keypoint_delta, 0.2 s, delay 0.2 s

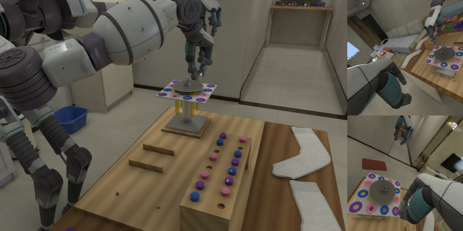R 84 294 901, 0 100 -1, 67 1 75, 13, tips 21 34 153, 23 78 155, 9 55 79. L 160 225 1294, 0 100 0, -63 1 78, 17, tips 22 -32 153, 23 -85 155, 9 -54 93. Base. Camera 571, 0 45 89, 100 1 0

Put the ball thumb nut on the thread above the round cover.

R471502593507501511490501492t503521494i503481493m500500501 L500500500504500496498500503t500500500i500500500m500500500 B500500500
